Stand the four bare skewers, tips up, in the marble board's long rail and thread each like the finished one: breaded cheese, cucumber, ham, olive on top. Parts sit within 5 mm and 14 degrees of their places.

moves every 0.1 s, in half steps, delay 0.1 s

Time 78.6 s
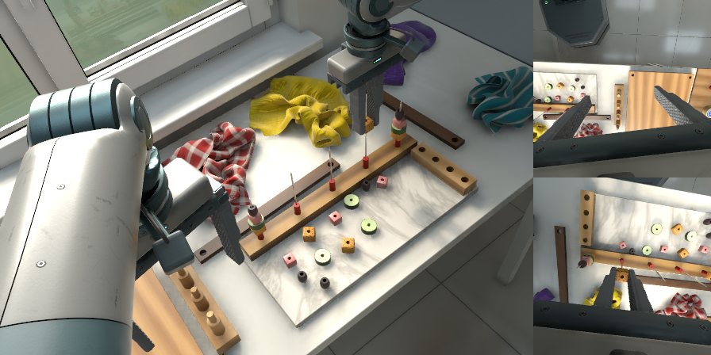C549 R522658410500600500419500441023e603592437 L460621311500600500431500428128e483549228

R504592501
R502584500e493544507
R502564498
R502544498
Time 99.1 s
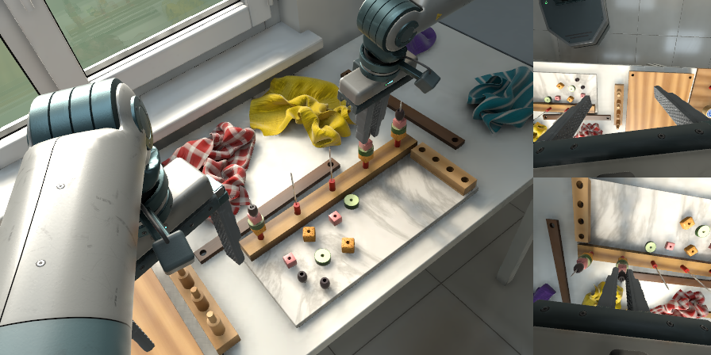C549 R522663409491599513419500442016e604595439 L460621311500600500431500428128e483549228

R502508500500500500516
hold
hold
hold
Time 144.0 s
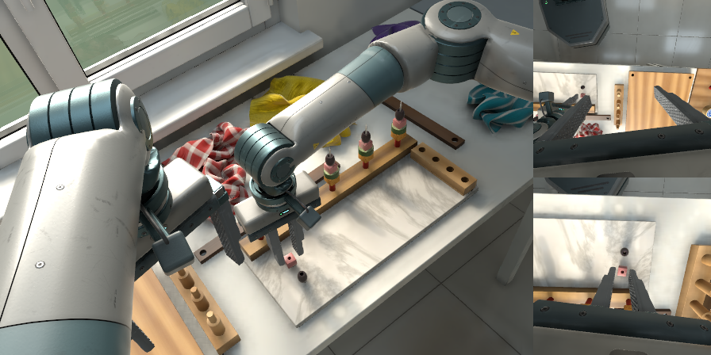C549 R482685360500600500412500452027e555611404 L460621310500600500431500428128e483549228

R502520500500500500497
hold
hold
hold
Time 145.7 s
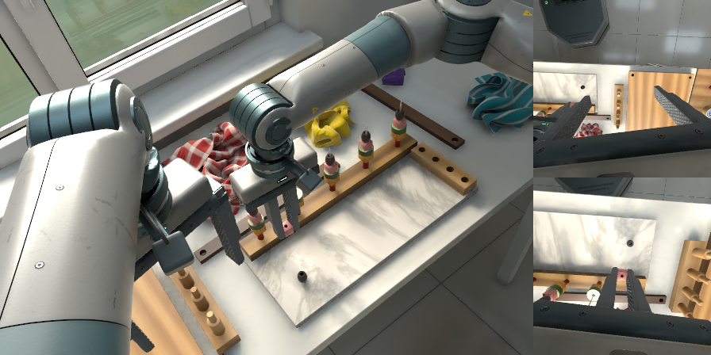C549 R483668366500600500415500448018e558602407 L460621310500600500431500428128e483549228

R519394587500492500500
R518418579500492500500
R514448560
R511478540502496498500
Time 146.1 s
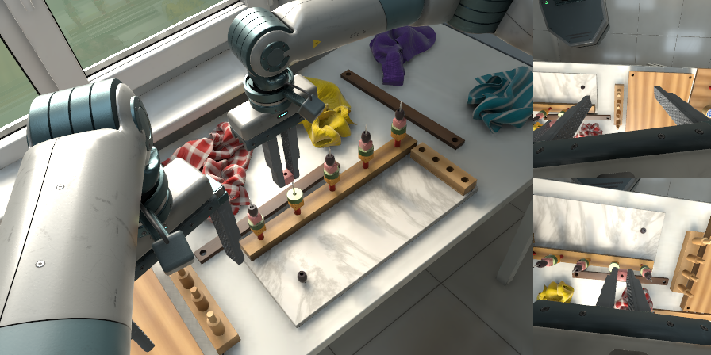C549 R485650380500600499418499443018e564593411 L460621311500600500431500428128e483549228

hold
hold
hold
hold
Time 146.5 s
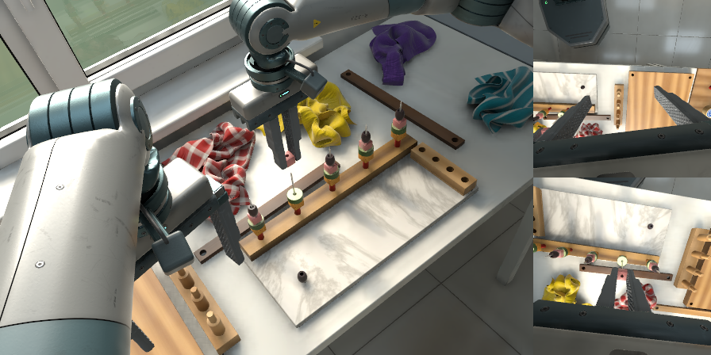C549 R486647385501600500419501442018e566592412 L460621310500600500431500428128e483549228

hold
R502498500
R502502500503498504500
R502508502509496509500
R502514502515496512500
R502518502516496514500
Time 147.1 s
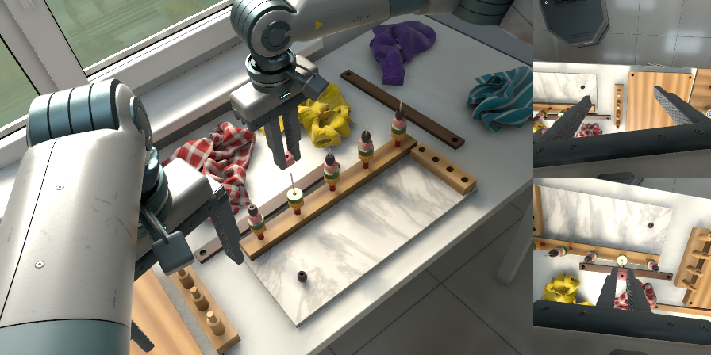C549 R486648385499600502419500441018e566592413 L460621310500600500431500428128e483549228

R502522500515496512500e509496507
R502530500
R502542500
R502554500
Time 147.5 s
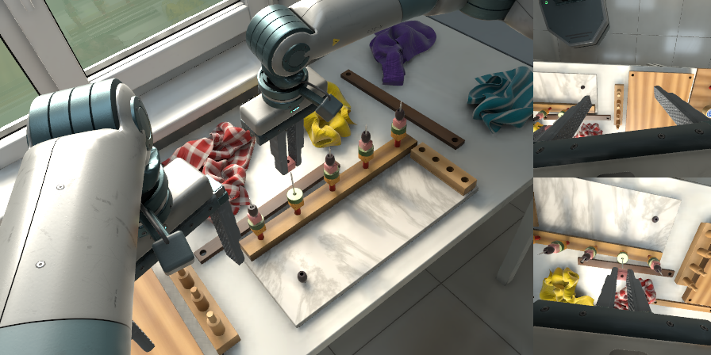C549 R486652385492599511421500439018e568591415 L460621310500600500431500428128e483549228

R504564501
R504578501500500500500
R504578501
R504566501
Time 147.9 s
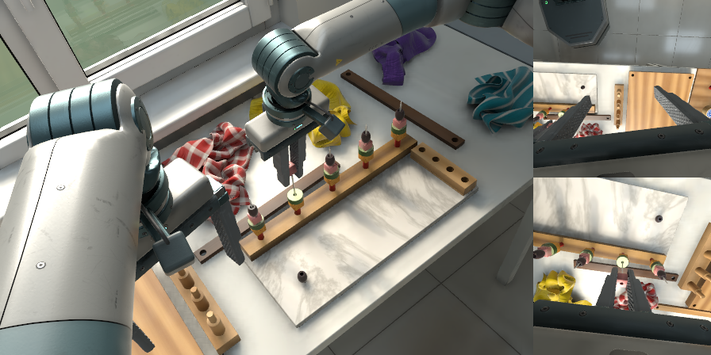C549 R486661385491599511421500439018e568596416 L461621310500600500431500428128e483549228

R504538501
R504516501
R504504499500500502512
hold
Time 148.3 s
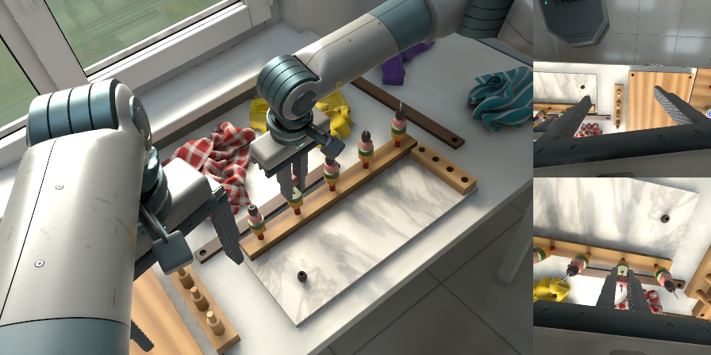C549 R486670385491599511421500439018e567601417 L460621311500600500431500428128e483549228

R502500500500500500500
hold
hold
hold
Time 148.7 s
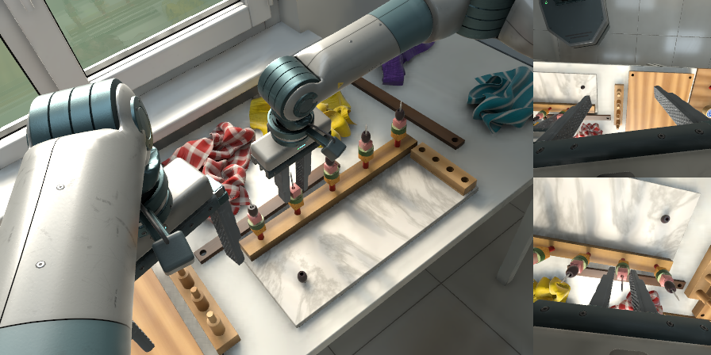C549 R486670385491599511421500439030e568601417 L460621310500600500431500428128e483549228

hold
hold
hold
R507486495
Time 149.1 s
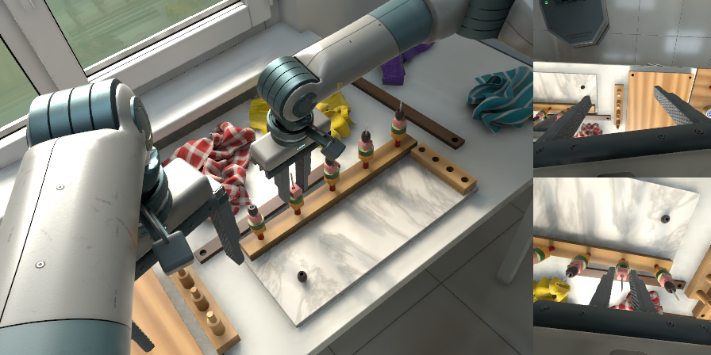C549 R486670385491599511421500439030e567601417 L460621310500600500431500428128e483549228

R512472487
R517454476
R521448462498500500500
R518472438494502497500
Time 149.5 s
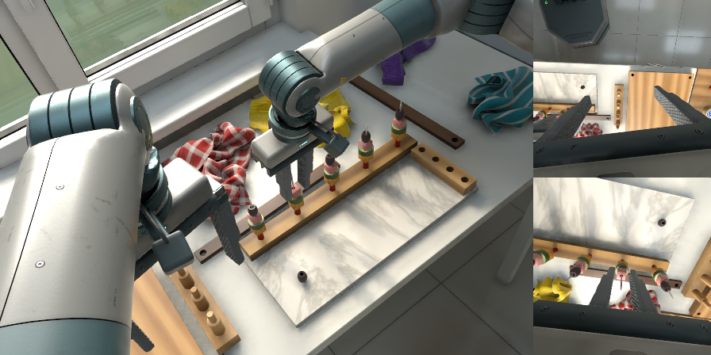C549 R487666383491599511421500439030e568599417 L460621311500600500431500428128e483549228

R511508415493502495500
R504544396489502490500
R497566389489502490497
R496576393489504490500
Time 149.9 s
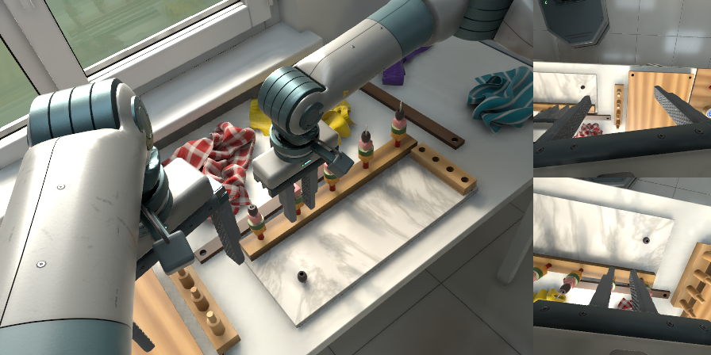C549 R489667369495600507420500440030e564599413 L460621310500600500431500428128e483549228

R495574400489504492500
R498558423491502495500
R499540447492502497500
R500522472
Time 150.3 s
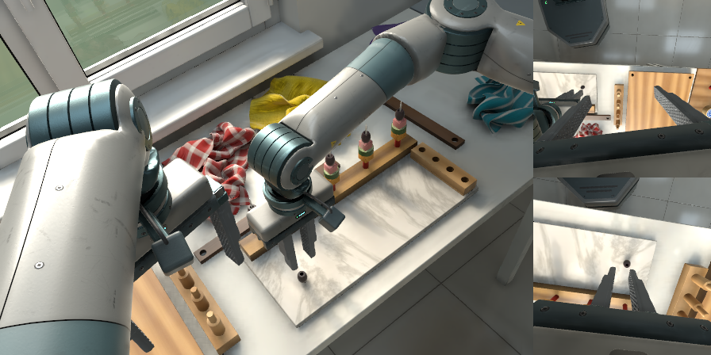C549 R488680352500600501419500441027e555608404 L460621310500600500431500428128e483549228

hold
hold
R502498498
hold
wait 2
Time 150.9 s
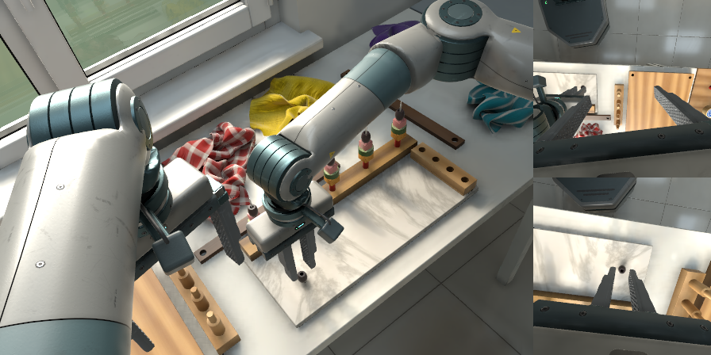C549 R487681351500600500419500442027e554609404 L460621310500600500431500428128e483549228

R504512501
R504526501
R504540501
R502540500500500500497
R502532498
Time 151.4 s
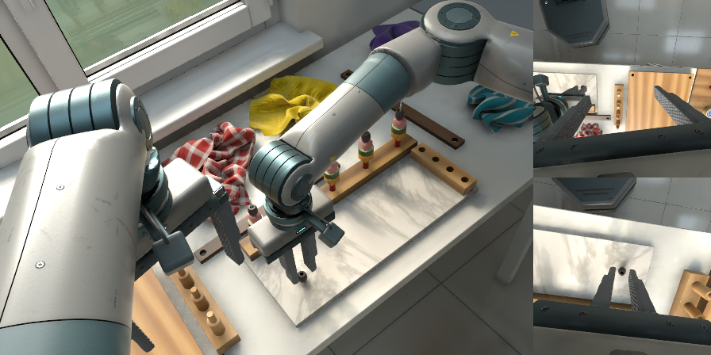C549 R487685351500600500419500442027e554611404 L460621310500600500431500428128e483549228

R502520498500500500497
hold
R502502500500500500497
hold
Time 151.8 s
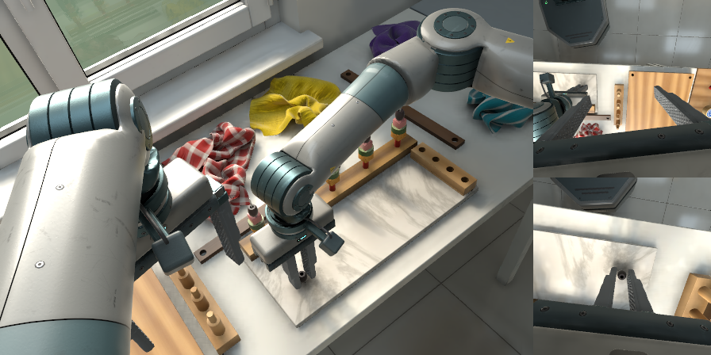C549 R487689351500600500419500442022e554614404 L460621310500600500431500428128e483549228

R502498500500500502497
hold
R504498501500500500497
hold
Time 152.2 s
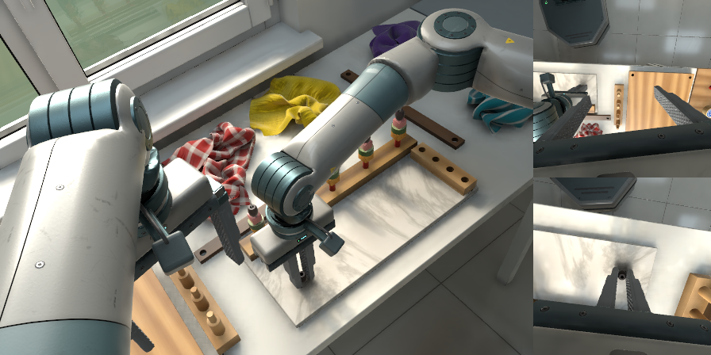C549 R487689351500600500419500442016e554614404 L460621310500600500431500428128e483549228

R502492500
R502480500
R501458504
R502434512
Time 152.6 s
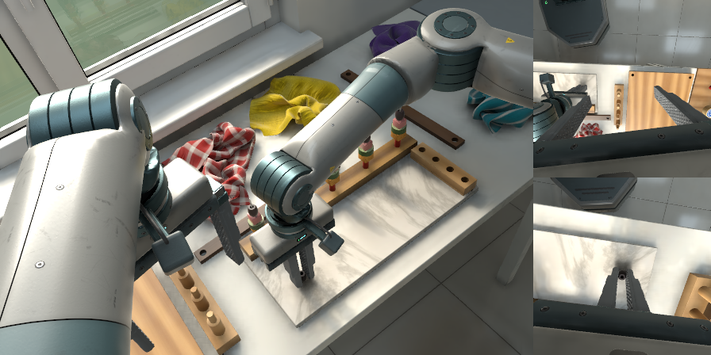C549 R487688351500600500419500442016e554614404 L460621310500600500431500428128e483549228

R502414529
R503404553
R501400571
R501402585
